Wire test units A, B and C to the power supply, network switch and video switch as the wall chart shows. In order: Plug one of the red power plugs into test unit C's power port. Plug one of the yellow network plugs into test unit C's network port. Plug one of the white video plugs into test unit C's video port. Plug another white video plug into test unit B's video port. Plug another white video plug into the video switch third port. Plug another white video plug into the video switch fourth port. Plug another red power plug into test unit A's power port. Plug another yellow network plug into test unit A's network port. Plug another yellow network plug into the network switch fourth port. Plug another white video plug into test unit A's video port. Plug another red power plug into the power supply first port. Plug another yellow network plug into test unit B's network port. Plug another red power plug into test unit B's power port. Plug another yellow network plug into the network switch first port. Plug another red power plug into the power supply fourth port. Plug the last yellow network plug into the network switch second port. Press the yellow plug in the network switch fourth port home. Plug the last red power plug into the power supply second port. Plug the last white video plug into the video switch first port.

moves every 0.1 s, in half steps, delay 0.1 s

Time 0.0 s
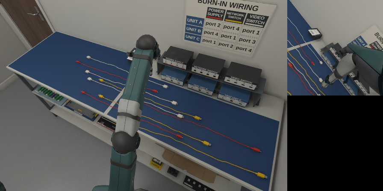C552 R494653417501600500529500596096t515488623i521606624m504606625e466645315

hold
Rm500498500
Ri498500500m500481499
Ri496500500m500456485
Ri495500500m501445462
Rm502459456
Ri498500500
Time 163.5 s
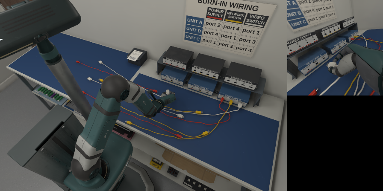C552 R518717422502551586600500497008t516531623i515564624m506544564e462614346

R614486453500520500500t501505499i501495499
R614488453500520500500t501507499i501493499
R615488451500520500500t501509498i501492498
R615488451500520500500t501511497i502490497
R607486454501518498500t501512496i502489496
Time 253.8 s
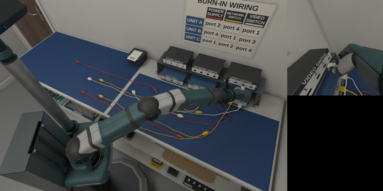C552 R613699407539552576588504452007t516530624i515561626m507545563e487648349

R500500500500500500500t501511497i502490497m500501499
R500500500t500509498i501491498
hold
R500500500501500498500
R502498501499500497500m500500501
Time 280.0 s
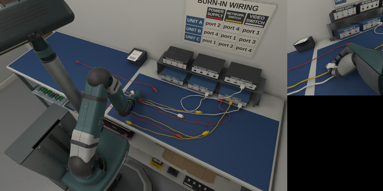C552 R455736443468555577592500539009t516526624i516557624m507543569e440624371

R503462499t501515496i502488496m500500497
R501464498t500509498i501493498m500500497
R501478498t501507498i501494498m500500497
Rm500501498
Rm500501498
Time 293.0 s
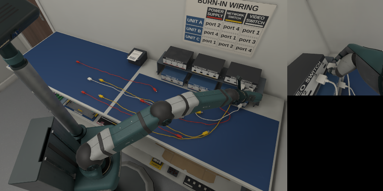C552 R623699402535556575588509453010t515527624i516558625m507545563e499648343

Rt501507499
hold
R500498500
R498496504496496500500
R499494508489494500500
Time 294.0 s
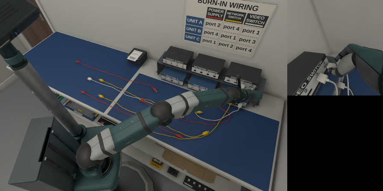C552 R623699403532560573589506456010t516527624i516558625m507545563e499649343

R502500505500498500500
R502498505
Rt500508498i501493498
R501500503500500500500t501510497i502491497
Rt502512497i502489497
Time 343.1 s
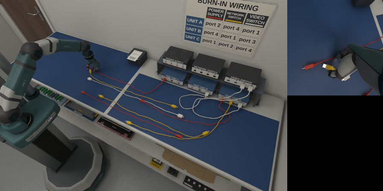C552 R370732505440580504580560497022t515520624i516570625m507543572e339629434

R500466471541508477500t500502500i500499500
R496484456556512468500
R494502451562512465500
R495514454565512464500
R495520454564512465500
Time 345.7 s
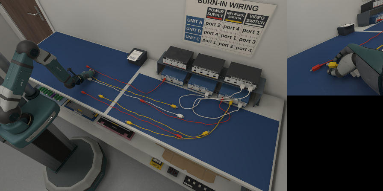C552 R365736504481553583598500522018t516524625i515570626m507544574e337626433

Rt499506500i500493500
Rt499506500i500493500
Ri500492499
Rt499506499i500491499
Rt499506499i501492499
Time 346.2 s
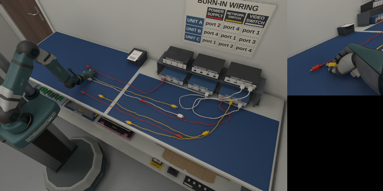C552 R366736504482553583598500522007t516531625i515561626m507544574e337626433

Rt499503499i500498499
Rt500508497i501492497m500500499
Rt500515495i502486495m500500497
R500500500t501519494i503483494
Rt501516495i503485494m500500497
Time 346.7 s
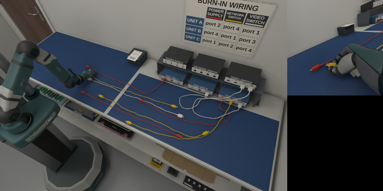C552 R365736504481553583598500522004t516533624i516559625m507544572e337626433

R500494500t500514496i502487495m500500497
R500468500t500508498i501492497m500500497
R504436500t500507498m500500497
R523414493500504500500m500500497
R549412485502510501500i501492498m500500497
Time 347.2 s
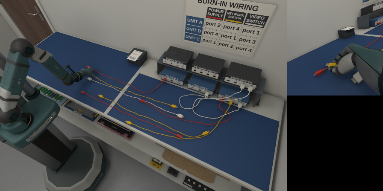C552 R367727504482553583598500521004t516533624i516559625m507544568e335620429

R583438476501518503500
R611468469501522503500m500500497
R625482467501524503500t501509497
R628486464501524503500t501511497i502490497m500501498
R627484461502524501500t501512497i502488496
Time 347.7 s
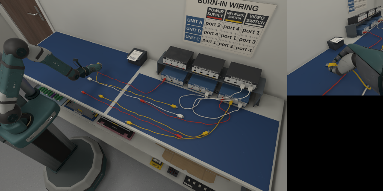C552 R393714497496552585600502503004t516533624i516559626m507544564e338612417

R623484461502522501500t501514496i502486495
R604488468500518500500t501515495i502485494
R577492476500512500500t501517494i503483493
R542496484500508500500
Rt501514495i502486495
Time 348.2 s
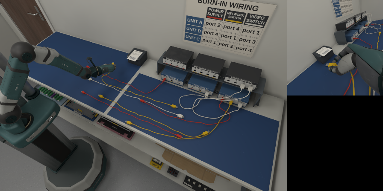C552 R420711490509551585599503487004t516533624i516558625m507545563e347615412

Rt501509497i502491497m500500499
Rt501507498i501493498
R501500498t501508498
hold
B504500501
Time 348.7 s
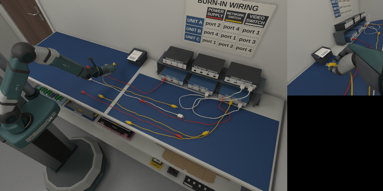C552 R421711489510551585599503486005t516532624i516559625m507545562e348615412

B517500502
B532500503
B543500504
B545500504
B539500504
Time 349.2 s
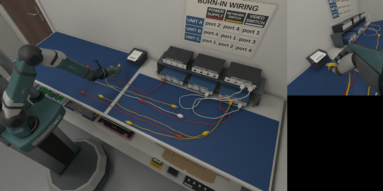C552 R433711483509551585599503488005t516532624i516559626m507545562e358615406

B525500503
hold
hold
hold
hold
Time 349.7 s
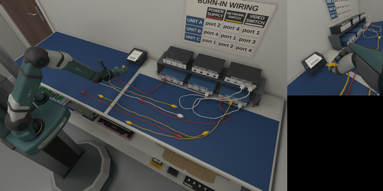C552 R439711480508551586599503488005t516532624i516559626m507545562e368615401

hold
hold
hold
hold
R530502487500506500500
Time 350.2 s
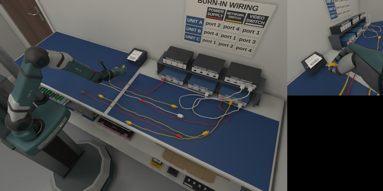C552 R439711480508551586599503488005t516532624i516559626m507545562e368615401

R563506474500510500500
R591508460498514499500
R610508451498518499500
R619510446498518499500t501509498i502491497
R621510445498518499500t501511497i502490496
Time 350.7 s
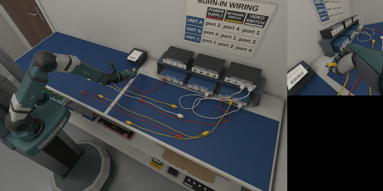C552 R464713470520552583597503475005t516533624i516559626m507545562e378622398

R622510444498518499500t501512497i502488496
R621508441498516499500t501514495i502487495
R623508442498516499500t501516495i502485495
R623510442500516500500t501517494i502484494
R622516444500514500500
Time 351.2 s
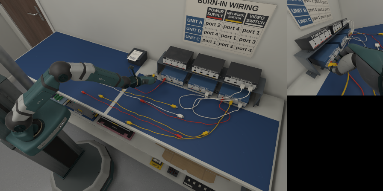C552 R494716457530553579593503462004t516533624i516559625m507545562e389632395

R614524447498512499500
R582550465498508499500i503483494
R548572487
R528560511
R520534524501498498500
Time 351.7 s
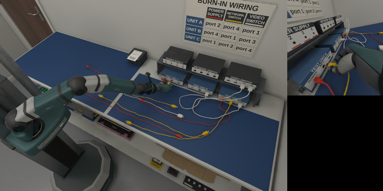C552 R516729450536554576590503456004t516533624i516559625m507545562e400654392

R509512519
Rt501514496i502486495
Rt501508498i502491497
Rt500507498i501492497
hold
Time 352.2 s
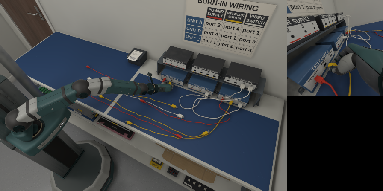C552 R518731453535554576590502457004t516533624i516559626m507545562e401663393

hold
R501500498t501508498
R503500499
hold
hold
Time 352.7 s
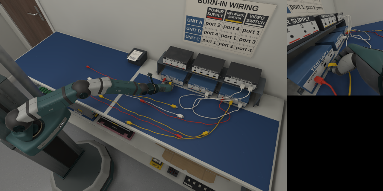C552 R518731453536554576590502457005t517532625i516559625m507545562e401663393

hold
R502498501501500503500
R503498503502502505500
R502500505
R503500503
R503500503
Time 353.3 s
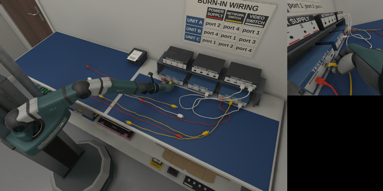C552 R519731454535554577590505456005t517532625i516559625m507545562e402664394

R503500503
R502500505
R502500505500500500500
hold
hold
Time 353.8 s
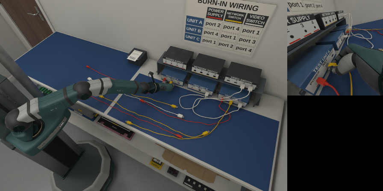C552 R520731455534554577590505456005t517532625i516559625m507545562e402666394

R503500503t501512497i502490497m499500501
R502500505t501513496i502488496
R501500507498498499500t501516495i502485495
R500500509t502519494i503482493
R498502510t503521492i504479491
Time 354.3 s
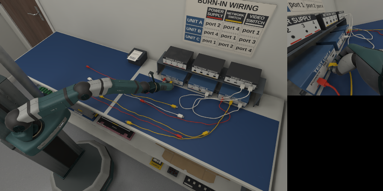C552 R520731455534554577590504457004t515533624i516559625m506545563e402667394

R497504512t504523491i505476490
R497502512t504525490i505474488
R495502511t504526489i505472487
R497502512500498500500
R499502513
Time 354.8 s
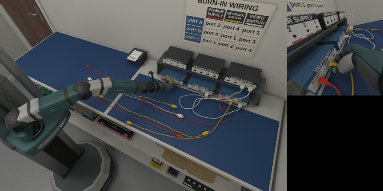C552 R520731456534554577590504457003t516535624i516559625m506545563e402667394

hold
hold
R497500507500500500500t503520493i503479491
R497498503t501507498i501492498
Rt500499500i501501500
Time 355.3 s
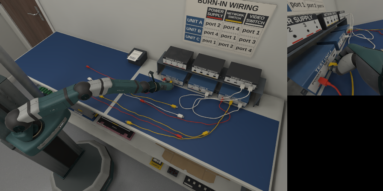C552 R520731456534554577590504457003t516534624i515559625m506545563e402667395

Rt500497500i500503500
R497500501503502503500t500495500i500504500
R496502494506506505500
R494502484509508509500
R492502479509508509500
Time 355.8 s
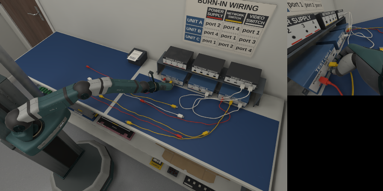C552 R519731456534553578589508455010t515530624i516565626m506545563e401666395

R491502476508508506500m500500503
R490502478506506505500m500499506
R492502488m500499504
Rm500498505
R499500502m500499504
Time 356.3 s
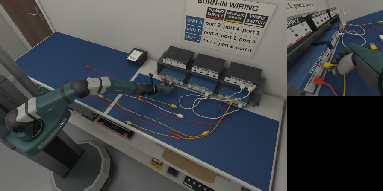C552 R517731451536550579586515451011t515529624i516565626m506544568e401660393

Rm500499504
R500500500t500504500i500493499m500501504
R502502501
R504504502t500504500i500494500
Rt500504500i501496500
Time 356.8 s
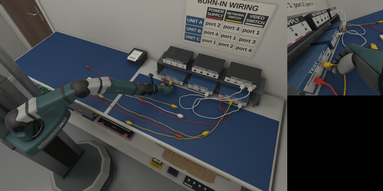C552 R518732451536550579586515451004t515533624i516559625m506543574e401661393

Rt500504500i501496500
R495500502t500504500i501495500
R491498505t500499500i500495500
R493498510500498500500i500494500
R499498513t500507498i501492497m500500499
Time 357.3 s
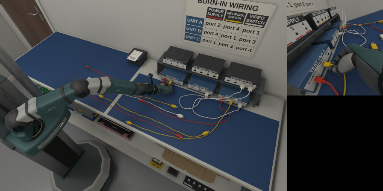C552 R517732452536550579586515451000t515535624i516555626m506544574e401661393

R500498513t501517495i503485493m500500497
R501498518t502523492i504481491
R502498521501498498500t502522492i504480490m500500497
R504498524i504480491m500500497
R503498528500496500500m500500497
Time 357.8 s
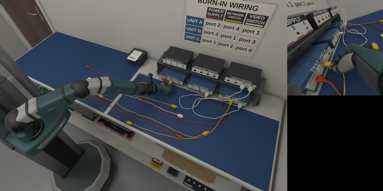C552 R517732452535550579586515452000t515538624i516553626m506544570e401661393

R503498528m500500497
R503498523m500500497
R504496520501498498500
R503496521m500500497
R501496522
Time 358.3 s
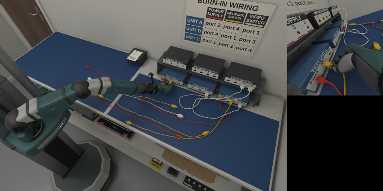C552 R517732453535550579586516452000t515539624i516554626m506544566e401663394

hold
R502496521m500501498
hold
hold
R497498512t503518493
R497498503500500500500t502512496i503486494m500500502
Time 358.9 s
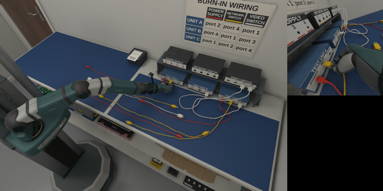C552 R517732453535550579586515452000t515539624i516554626m506545563e401663394

R497498501t501500499i501499498m500500504
R495498502t500492500i499508499m500499508
R496496498t500490501i498508499m500499506
R498490495500500500500i499508500
R493476486500502500500t500496501i499504500m500500502
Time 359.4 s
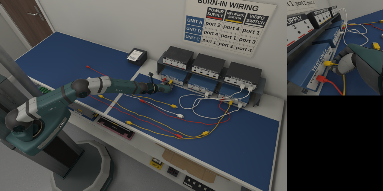C552 R517732453535550579586515452004t515534624i516561625m506544570e401661394

R488460479t500499500i500501500m500500502
R478448466500502500500i500499500m500500502
R473446459500504500500m500500502
R474454462500504500500
R480466471
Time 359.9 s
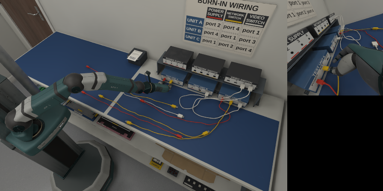C552 R513721445537550578585515450009t515530624i515564625m506544573e398646390

R491482487m500500501
hold
R499500502
hold
R495498502497498501500t500494500i500506500
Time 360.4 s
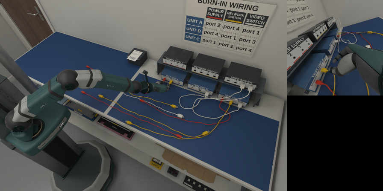C552 R510716442538550578585515449009t515530624i515564625m506544574e396639388

R471496515491492500500
R443494533481482498500
R414490549472472498500
R396490560466466498500
R387488565464462497500
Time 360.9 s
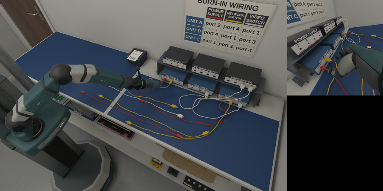C552 R492715451524565572593505464017t515524624i515569625m506544574e388629391

R383490568464458497500
R382490567463456494500
R379490564463454494500
R376488560463452494500
R371490556464452492500
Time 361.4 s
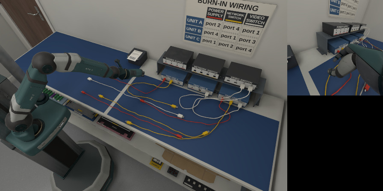C552 R460713466503586551600493505018t515524624i515569625m506544574e374616396

R369490550467450491500
R368490543465448491500
R364490537465446491500
R362492532466444489500
R362492527468442488500
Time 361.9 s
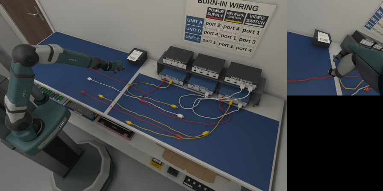C552 R428712474495597523587492550018t515524624i515569625m506544574e361608397

R368492524470444489500
R390494520476452491500
R417496517484464493500
R453498512491480496500
R480500506
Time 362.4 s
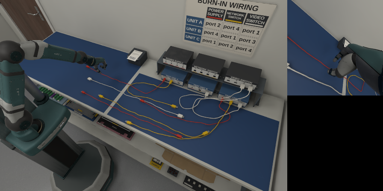C552 R401710478500600501557499582018t515524624i515569625m506544574e349602396

hold
hold
R499500502500500500500
hold
B502500500
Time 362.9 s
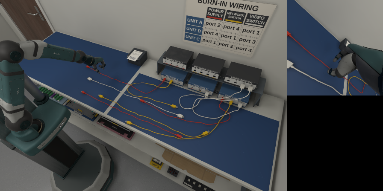C552 R399710478500600500556500583018t515524624i515569625m506544574e348602396

B507500500
B514500500
B521500500
B528500500
B535500500
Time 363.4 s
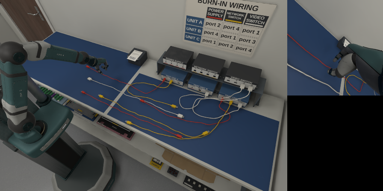C552 R406710475500600500556500583018t515524624i515569625m506544574e353602393

B541500500
B547500499
B552500499
B557500499
B561500499
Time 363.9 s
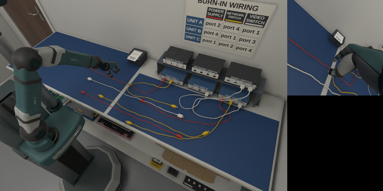C552 R431710461500600500556500583018t515524624i515569625m506544574e379602378

B565500499
B568500499
B570500498
B570500498
R498498499 B571500498
